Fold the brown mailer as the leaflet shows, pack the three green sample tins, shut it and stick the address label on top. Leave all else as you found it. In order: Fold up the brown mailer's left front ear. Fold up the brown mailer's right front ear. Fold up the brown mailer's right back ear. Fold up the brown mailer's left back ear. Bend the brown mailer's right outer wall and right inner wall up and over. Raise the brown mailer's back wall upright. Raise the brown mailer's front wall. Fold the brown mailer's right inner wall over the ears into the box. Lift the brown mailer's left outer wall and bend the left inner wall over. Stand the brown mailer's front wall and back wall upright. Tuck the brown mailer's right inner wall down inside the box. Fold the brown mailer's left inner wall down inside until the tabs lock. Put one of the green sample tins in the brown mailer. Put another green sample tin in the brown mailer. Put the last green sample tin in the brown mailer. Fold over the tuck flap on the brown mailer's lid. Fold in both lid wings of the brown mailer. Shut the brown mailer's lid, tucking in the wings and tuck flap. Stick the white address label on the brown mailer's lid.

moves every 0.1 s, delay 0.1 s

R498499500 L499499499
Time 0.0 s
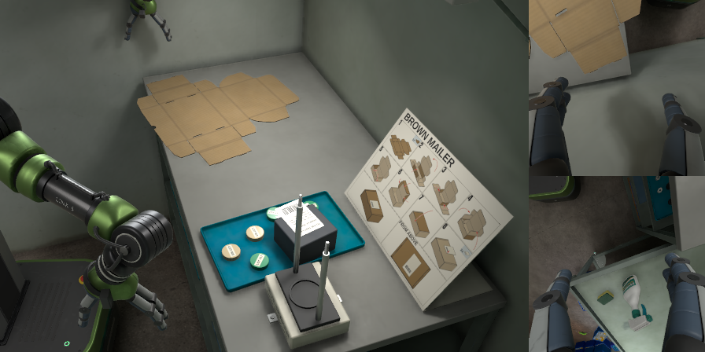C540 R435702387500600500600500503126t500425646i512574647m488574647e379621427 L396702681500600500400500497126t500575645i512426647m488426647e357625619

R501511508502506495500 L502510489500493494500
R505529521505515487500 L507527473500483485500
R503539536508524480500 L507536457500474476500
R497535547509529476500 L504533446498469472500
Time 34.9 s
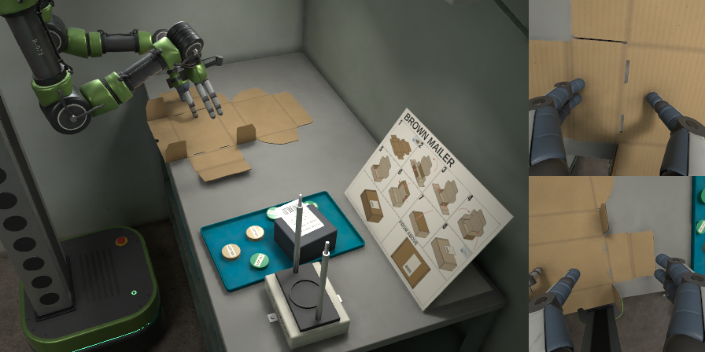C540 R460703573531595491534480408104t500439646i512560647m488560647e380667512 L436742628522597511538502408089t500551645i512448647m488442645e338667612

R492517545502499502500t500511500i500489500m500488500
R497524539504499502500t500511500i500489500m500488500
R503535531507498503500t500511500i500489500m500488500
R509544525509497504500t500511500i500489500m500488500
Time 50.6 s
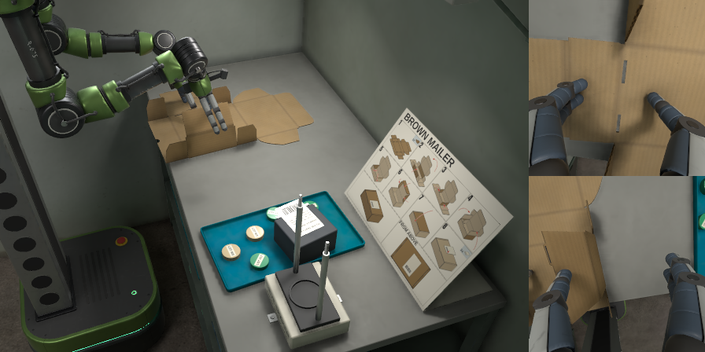C540 R463707562529596496531486406126t500425646i512574647m488574646e378667509 L437742627522597512540502408087t500552645i512451647m488445645e339667612

R495488517496498499500t500512500i500488500m500488500
R489484528495497498500t500511500i500489500m500488500 Li500498500m500503502
R482487535495497498500t500510499i500490499m500489499 Lt500500501
R476496539t500510500i500489500m500489500
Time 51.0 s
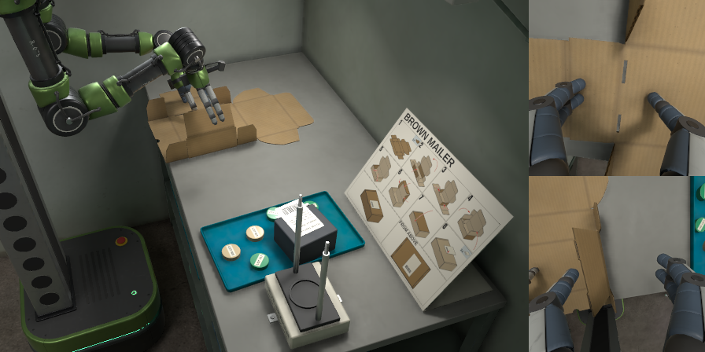C540 R461703568531595492533482407108t500437646i512562647m488562647e379667511 L437742627522597512540502408089t500553645i512449647m488446645e339667612

R472504543t500511500i500489500m500488500
R471512542501499501500t500511500i500488500m500487500
R473520537503499502500t500511500i500489500m500488500
R477530530505498503500t500511500i500489500m500488500 Lm500502502
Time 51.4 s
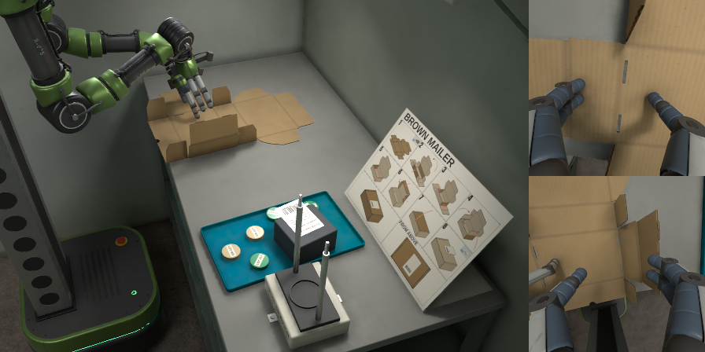C540 R452705582531595491534480408081t500450646i512549647m488547647e379667513 L437742627522597512540502408089t500553645i512448647m488446645e339667612

R481541523507498504500t500511500i500488500m500488500
R483550517509497505500t500511500i500489500m500495500
R485557513511497506500t500505500i500495500m500495500
R488554508510497505500t500505500i500496500m500496500 L497512500
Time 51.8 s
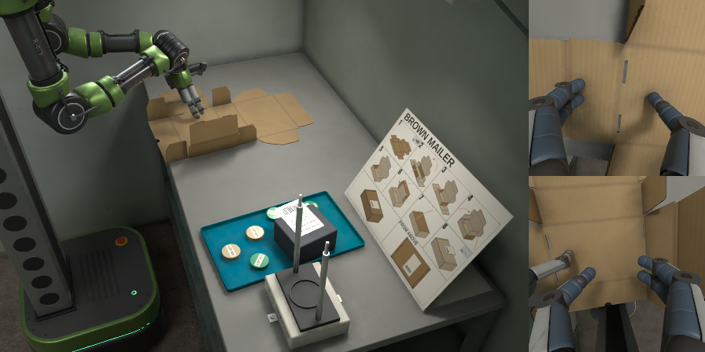C540 R445719590527596500537489408057t500462646i512536647m488537647e378667512 L437742627522597512540502408089t500553645i512448647m488446645e339667612

R494543505t500506499i500496500m500494500 L499506501
R498533502t500502500i500498500m500498500 L500502502
R500528501501500501500 L500500502
R499528500t500499500 L500496501
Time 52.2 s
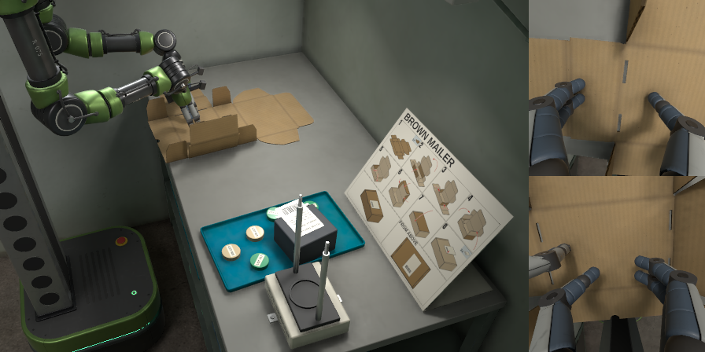C540 R442734591523597507539497408049t500467646i512533647m488532647e377667510 L437741628521597512540503408089t500554646i512448647m488447646e339667612

R497530499 L500491501
R496525498 L499489500
R496516498 Lt500501500i500499500m500499500
L499496499
